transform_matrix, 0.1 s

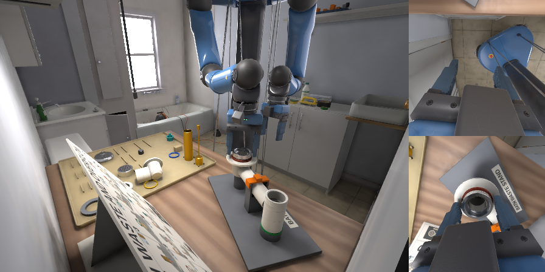R 530 69 996, 0 0 -100, -11 99 0, 65. L 308 155 970, 11 -3 -99, -64 -77 -5, 70. Base. Camera 1064 120 1268, -88 -28 -39, -30 95 -1
right matrix: -0.994 -0.106 0.000 0.530 -0.106 0.994 0.000 0.069 0.000 0.000 -1.000 0.996; gripper: 0.065
left matrix: 0.760 -0.639 0.115 0.308 -0.641 -0.767 -0.028 0.155 0.106 -0.053 -0.993 0.970; gripper: 0.070
base: 0.000 0.000 0.000

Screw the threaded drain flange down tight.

right matrix: -0.940 -0.340 0.000 0.530 -0.340 0.940 0.000 0.069 0.000 0.000 -1.000 0.996; gripper: 0.053
